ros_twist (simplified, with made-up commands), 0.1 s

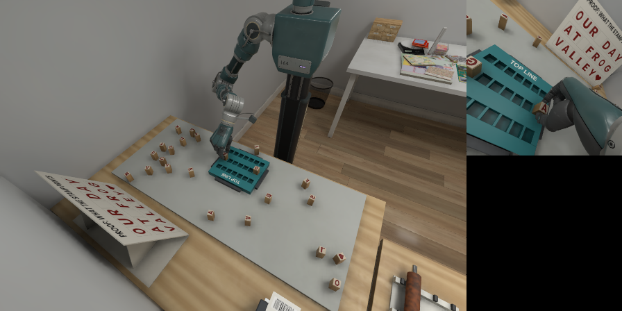R 441 -121 877, 3 0 -100, 100 -2 3, 7, tips 15 32 124, 16 62 125, 7 45 63, -10 43 56, -22 42 51. Base. Camera 949 267 1572, -56 -38 -74, -52 85 -4

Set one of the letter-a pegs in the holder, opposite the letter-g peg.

twist: {linear: {x: 0.000, y: -0.003, z: 0.007}, angular: {x: 0.00, y: 0.00, z: 0.00}}
gripper: {position: 0.000}
thumb: {thumb_x: -0.005, thumb_y: -0.045, thumb_z: 0.010}
index: {index_x: -0.005, index_y: 0.040, index_z: 0.010}
middle: {middle_x: 0.000, middle_y: 0.000, middle_z: 0.000}
ring: {ring_x: 0.000, ring_y: 0.000, ring_z: 0.000}
little: {little_x: 0.000, little_y: 0.000, little_z: 0.000}
cmd_vel: {linear: {x: 0.000, y: 0.000}, angular: {z: 0.00}}
